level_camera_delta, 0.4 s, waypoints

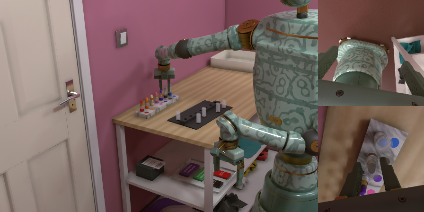R 4 727 2019, 0 100 8, 100 0 -2, 32. L 222 784 1222, 0 100 0, -55 0 84, 110. Base. Camera 801, -2 38 93, 100 4 0

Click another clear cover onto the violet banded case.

R501464498501500499500 L500500500 B500500500
